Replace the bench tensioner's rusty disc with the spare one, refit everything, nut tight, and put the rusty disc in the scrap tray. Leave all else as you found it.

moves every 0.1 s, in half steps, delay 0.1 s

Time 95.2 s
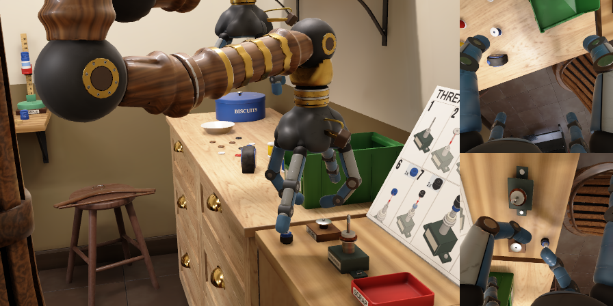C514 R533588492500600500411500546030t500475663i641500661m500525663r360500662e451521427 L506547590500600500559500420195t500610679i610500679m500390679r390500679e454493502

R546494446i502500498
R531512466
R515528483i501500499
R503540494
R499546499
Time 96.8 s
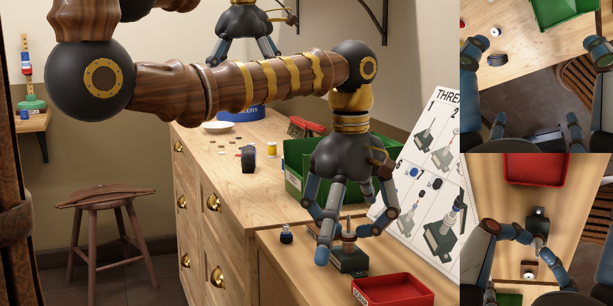C514 R544597479500600500411500546021t500480663i646500658m500520663r354500658e453521428 L506547590500600500559500420195t500610679i610500679m500390679r390500679e454493502

Rt500505500m500494500
Rt500501499m500497498
Rt500503497i496500503m500495495r504500503
R497502500t500504496i493500506m500494494r508500506
Rt500505497i492500506m500494496r508500506
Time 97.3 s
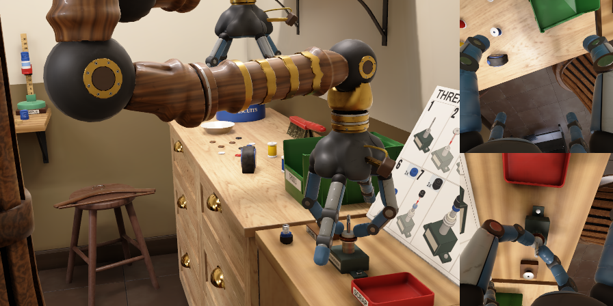C514 R544597479500600500411500546015t500482664i645500658m500517663r355500658e453521428 L506547590500600500559500420195t500610679i610500679m500390679r390500679e454493502

Rt500505497i492500506m501493496r508500506
Ri492500506r508500506
R497498500i492500505r508500505
R497486500i492500505r508500505
R497472500i492500505r508500505
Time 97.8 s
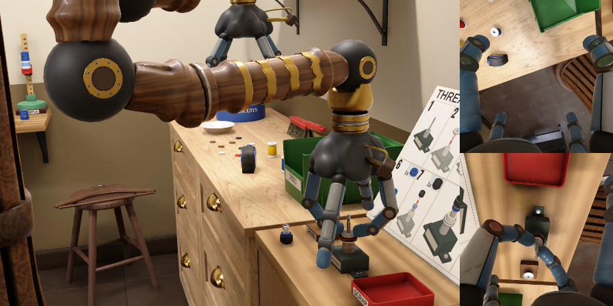C514 R544597479500600500411500546014t500483663i633500667m499517663r368500668e453521428 L506547590500600500559500420195t500610679i610500679m500390679r390500679e454493502

R499460501i492500504r508500504
R499456501i492500504r508500504
R496460501i493500504r507500504
R490468507
R477482525i496500503r504500503
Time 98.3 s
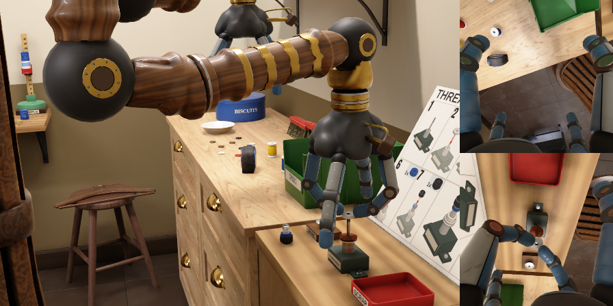C514 R544588479500600500411500546014t500483663i621500674m500517663r379500674e453521428 L506547590500600500559500420195t500610679i610500679m500390679r390500679e454493502

R460496543i496500502r504500502
R444508558
R434514567
R431522570
R434528567
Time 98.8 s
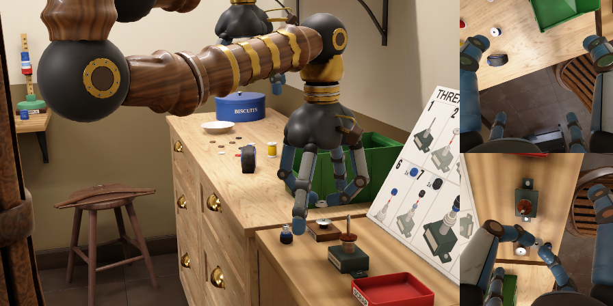C514 R533587492500600499411501546014t500483663i616500677m500517663r385500677e451521427 L506547590500600500559500420195t500610679i610500679m500390679r390500679e454493502

R444530558
R459528544
R475526526
R488522508
R496512501
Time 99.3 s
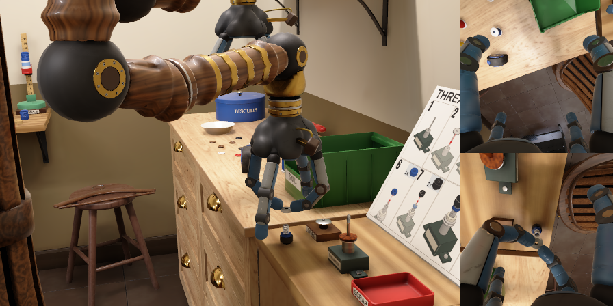C514 R520595505500600499411501546014t500483663i616500677m500517663r385500677e451521428 L506547590500600500559500420195t500610679i610500679m500390679r390500679e454493502

R497502500
hold
hold
R497510500
R497522500
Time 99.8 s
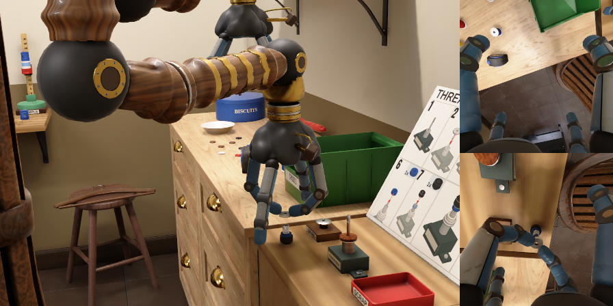C514 R520597506500600500411500546014t500483663i616500677m500517663r385500677e451521427 L506547590500600500559500420195t500610679i610500679m500390679r390500679e454493501

R497522500
R499514501
R497506500
hold
R497500500
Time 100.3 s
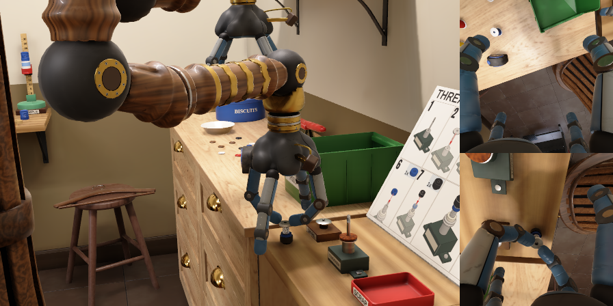C514 R520602505500600500411500546014t500483663i616500677m500517663r385500677e452521428 L506547590500600500559500420195t500610679i610500679m500390679r390500679e454493502

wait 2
Rt500503498m500496498
Rt500501500m500499500
Rt500499500m500501500
R497496500t500498500m500502500
R497484500t500497500m500503500
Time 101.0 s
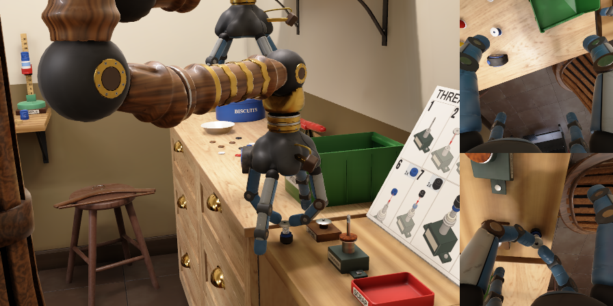C514 R520602506500600500411500546015t500483663i616500677m500517663r385500677e451521428 L506547590500600500559500420195t500610679i610500679m500390679r390500679e454493502

R500468497t500494500i510500495m500506500r490500495
R515460483t500490500i520500489m500510500r481500489
R529458467i520500488r480500488
R544454448i518500488r481500487
R557454435i512500491r486500490
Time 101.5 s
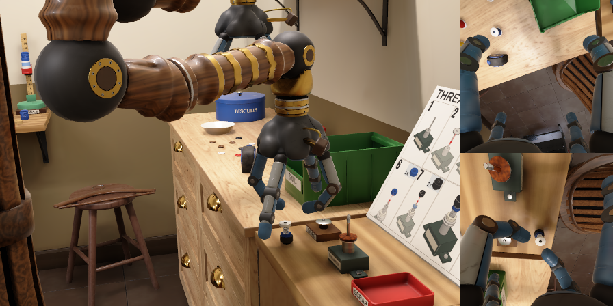C514 R525593500500600500411500546035t500472663i634500667m500527663r367500667e451521427 L506547590500600500559500420195t500610679i610500679m500390679r390500679e454493502

R565462428i509500493r492500494
R566474427r495500496
R556486437
R543498452
R525518471
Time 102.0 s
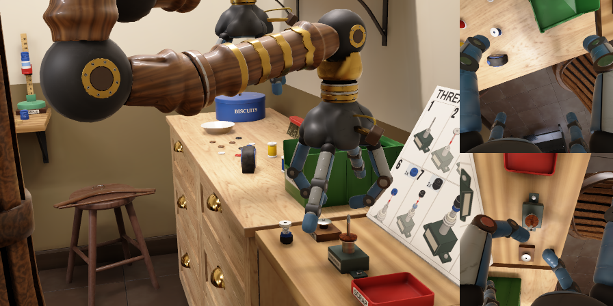C514 R541585482500600500411499546037t500471663i646500658m500528663r355500658e452521427 L506547590500600500559500420195t500610679i610500679m500390679r390500679e454493502

R510536488
R500548497
R497548500
R496536501
R499522501
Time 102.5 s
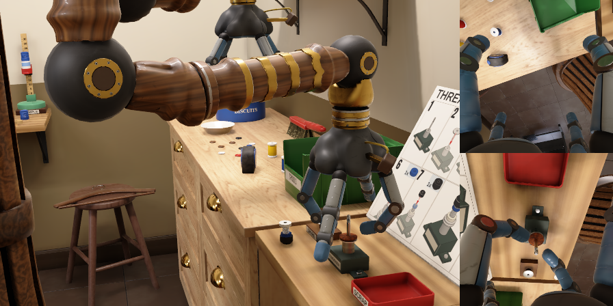C514 R544596479499600500411500546038t500471663i646500658m500529663r354500658e453521428 L506547590500600500559500420195t500610679i610500679m500390679r390500679e454493502

R497510500
hold
hold
hold
R499496501t500503500m500496500
Rt500505500m500494500
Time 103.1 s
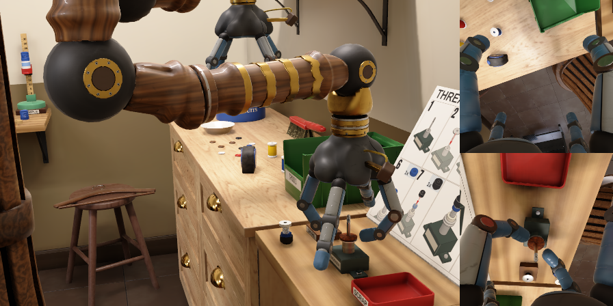C514 R544599479500600500411500546038t500471663i646500658m500529663r354500658e453521428 L506547590500600500559500420195t500610679i610500679m500390679r390500679e454493502

R497498503t500505500
Rt500505499m500494499
R499498501t500505500m500494500
Rt500505500m500494500
Rt500499500m500499499
